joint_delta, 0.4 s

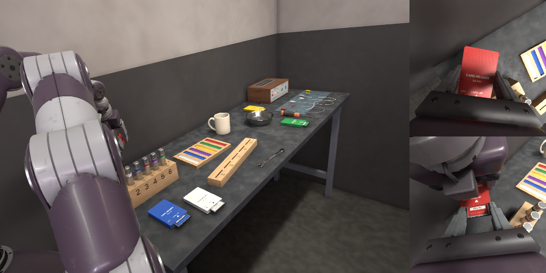R joints -47 34 14 84 -99 15 -69, 525 231 182, 69 38 -62, 48 -88 0, 53. L joints 6 31 8 83 -12 40 -149, 588 270 177, 32 16 -93, 47 -88 1, 72. Torso joints 688. Base. Camera -68 -379 531, 84 36 -41, 34 -93 -12

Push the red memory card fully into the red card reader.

R500504492502510500489515 L500499500501499499501490 B500500500
